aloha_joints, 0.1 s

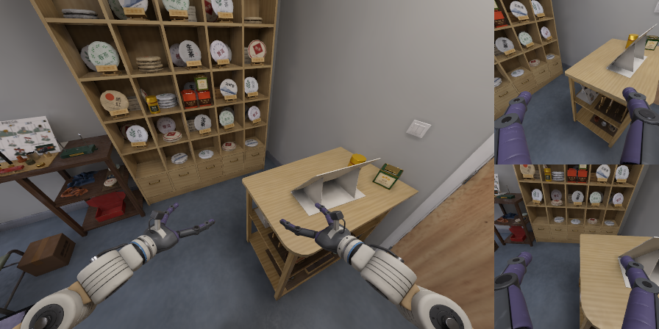R joints -11 31 -18 132 -11 -38 120, 417 -177 1183, 84 41 -34, 44 -90 0, 125, tips 0 -71 146, 0 71 147. L joints -7 38 -26 132 -2 -38 122, 417 178 1184, 84 -41 -34, -44 -90 0, 126, tips 0 73 146, 0 -73 147. Torso joints 752. Base. Head 0 38. Camera 98 0 1635, 79 0 -62, 0 -100 0
[-0.125, 0.669, -0.462, 2.301, -0.033, -0.660, 2.138, 1.00, 0.000, 0.073, 0.146, 0.000, -0.073, 0.147, -0.188, 0.537, -0.309, 2.296, -0.192, -0.658, 2.099, 0.99, 0.000, -0.071, 0.146, 0.000, 0.071, 0.147, 0.752, 0.000, 0.000, 0.000, 0.001, 0.662]

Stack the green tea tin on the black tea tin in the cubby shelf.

[-0.125, 0.669, -0.462, 2.301, -0.034, -0.660, 2.138, 1.00, 0.000, 0.072, 0.146, 0.000, -0.072, 0.147, -0.188, 0.537, -0.310, 2.296, -0.192, -0.658, 2.099, 0.99, 0.000, -0.071, 0.146, 0.000, 0.071, 0.147, 0.752, -0.043, -0.014, -0.011, 0.001, 0.662]
